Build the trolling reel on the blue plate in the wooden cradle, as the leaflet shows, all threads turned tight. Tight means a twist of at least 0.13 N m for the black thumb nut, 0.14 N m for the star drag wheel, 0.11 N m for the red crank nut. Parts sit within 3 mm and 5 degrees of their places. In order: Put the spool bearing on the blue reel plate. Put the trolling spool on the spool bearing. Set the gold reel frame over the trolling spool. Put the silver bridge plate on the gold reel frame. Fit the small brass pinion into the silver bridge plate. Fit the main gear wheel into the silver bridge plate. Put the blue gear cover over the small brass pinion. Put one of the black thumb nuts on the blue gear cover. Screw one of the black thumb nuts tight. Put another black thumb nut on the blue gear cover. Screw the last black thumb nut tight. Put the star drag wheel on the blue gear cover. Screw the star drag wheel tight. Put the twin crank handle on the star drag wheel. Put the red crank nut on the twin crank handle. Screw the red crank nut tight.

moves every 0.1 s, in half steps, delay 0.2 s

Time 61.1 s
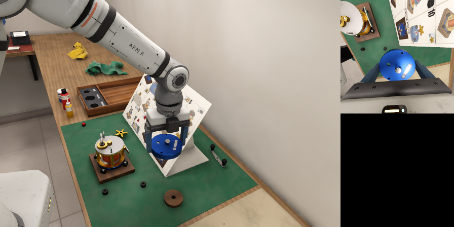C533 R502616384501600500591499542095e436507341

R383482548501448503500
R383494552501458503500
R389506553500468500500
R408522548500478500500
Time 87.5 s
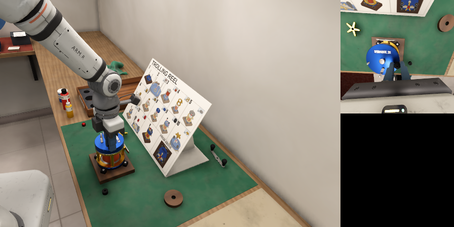C533 R461630393500600500544500410016e422503342

R500500500500620500500
R501500498500620500500
R501500498500620500500
R501500498500620500500
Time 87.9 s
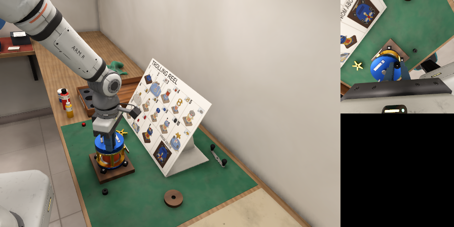C533 R461630393500600500463500407016e422503342

R501500498500620500500
R501500498500620500500
R501500498500620500500
R501500498500620500500
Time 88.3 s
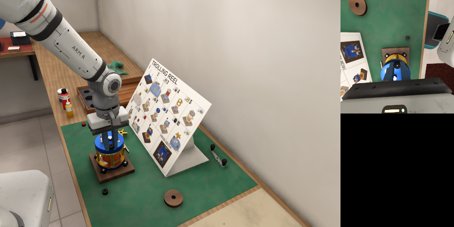C533 R461630393500600500410500455016e422503342

R501500498500620500500
R501500498500594500500
R501500498502550501500
hold
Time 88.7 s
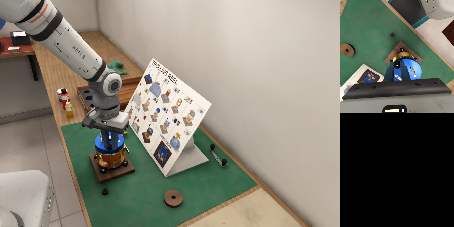C533 R461630393500600500407501536017e422503342

R501500498500502500500
hold
hold
R501500498500500500510
R501500498500498500509
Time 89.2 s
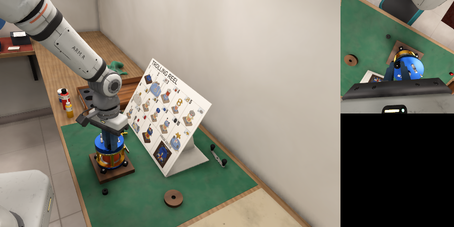C533 R461630393500600500412500548016e422503342

hold
hold
R499498502500492500500
R500498500500454500500
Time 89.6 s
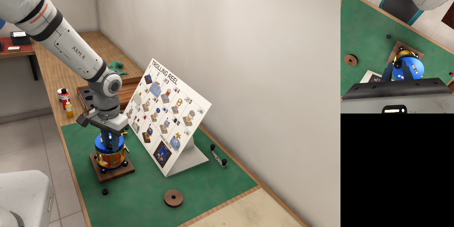C533 R462630393500600500412500547025e422503342

R500500500500412500500
R500500500500386500500
R500500500500380500500
R500500500500380500500
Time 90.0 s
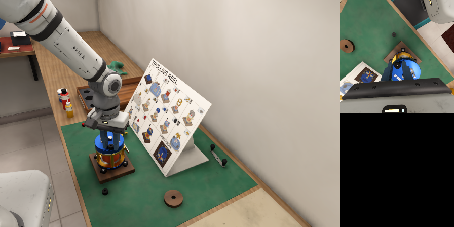C533 R462630393500600500400500509025e422503342

R498500499500380500500
R500500500500380500500
R500500500500380500500
R500500500500380500500
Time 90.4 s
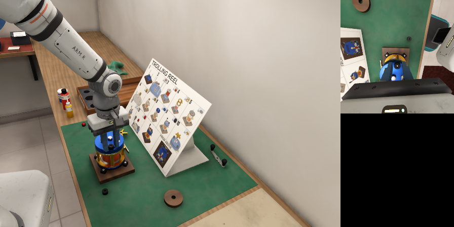C533 R461630393500600500427500432025e422503342

R500500500500380500500
R500498500500380500500
R500498500500380500500
R500500500500380500500
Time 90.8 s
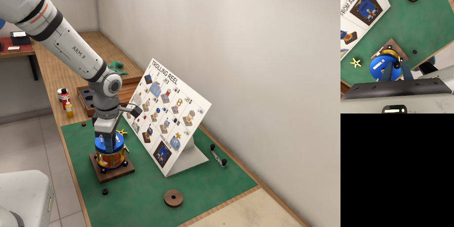C533 R461630393500600500512500401025e422503342

R500500500500380500500
R500500500500380500500
R500500500500382500500
R500500500500382500500
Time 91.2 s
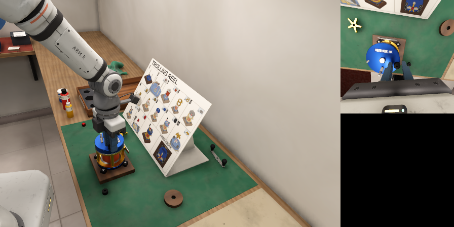C533 R461630393500600500582500442025e422503342

R500500500500380500500
R500500500500380500500
R500500500500380500500
R500500500501380498500
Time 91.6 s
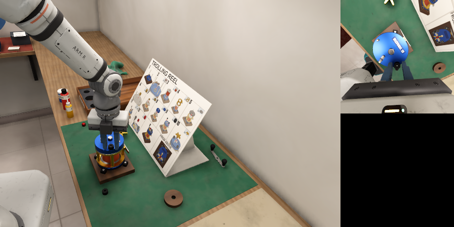C533 R461630393500600500598500522025e422503342

R500498500501380498500
R498498499500380500500
R500500500500380500500
R500500500500380500500
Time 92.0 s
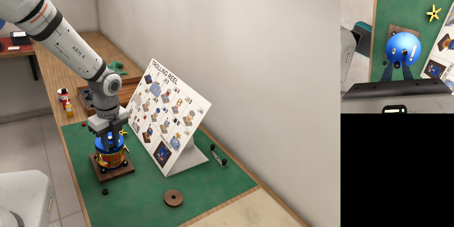C533 R461629393500600500549500587025e422503342

R500500500500388500500
R500500500500426500500
R500500500
hold
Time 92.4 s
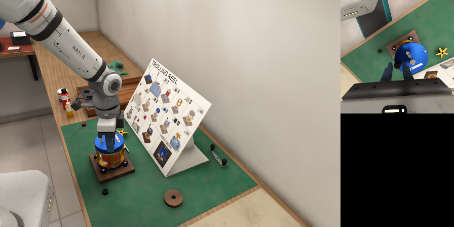C533 R461630393500600500483500599025e422503342

R500498500500500500474
R500500500
hold
hold
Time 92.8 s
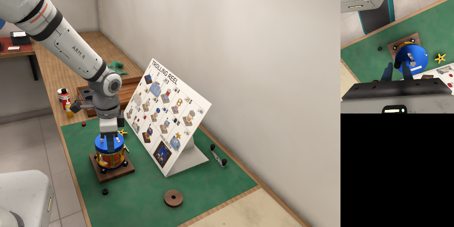C533 R461629393500600500477500597020e422503342

R500500500500508500500
R500500500500546500500
R500500500500590500500
R500500500500614500500
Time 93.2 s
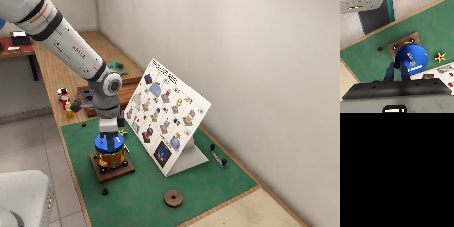C533 R461629393500600500481500598017e422503342

R500500500500620500500
R500500500500620500500
R500500500500620500500
R500500500500620500500
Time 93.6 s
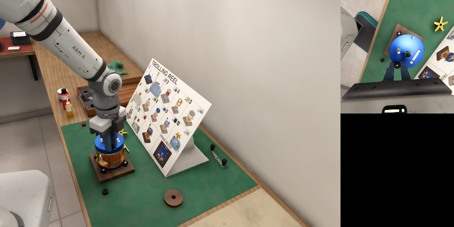C533 R461629393500600500556500583017e422503342

R500500500500620500500
R500500500500620500500
R500500500500620500500
R500500500500620500500
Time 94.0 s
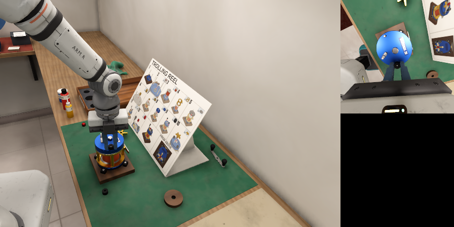C533 R461629393500600500599500514017e422503342

R500500500500620500500
R500500500500622500500
R500500500500622500500
R500500500500622500500
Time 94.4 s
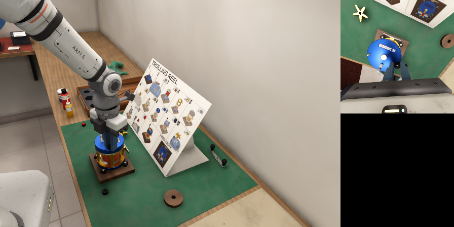C533 R461630393500600500570500429017e422503342

R500500500500614500500
R500500500500576500500
hold
hold
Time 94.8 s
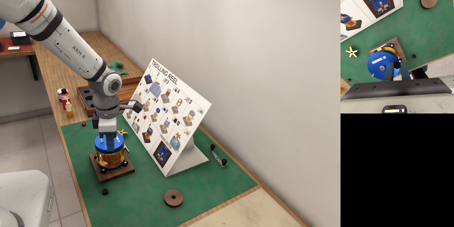C533 R461630393500600500509500400017e422503342

hold
hold
R500500500500500500510
R500500500500500500509
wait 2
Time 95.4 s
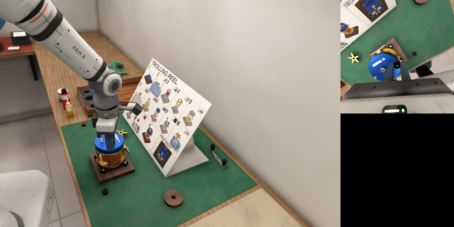C533 R461630393500600500503500400022e422503342

R500490500
R501472498
R500456491500490500509
R497446480500478500500
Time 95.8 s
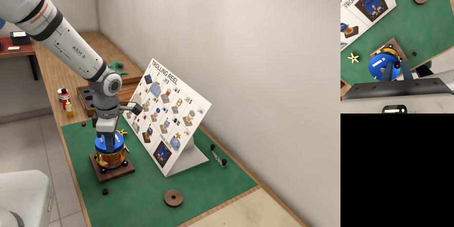C533 R461628393500600500503500400025e421503341

R497454464500462500500
R495470447500446500500
R495492443500434500500
R495510447500428500500
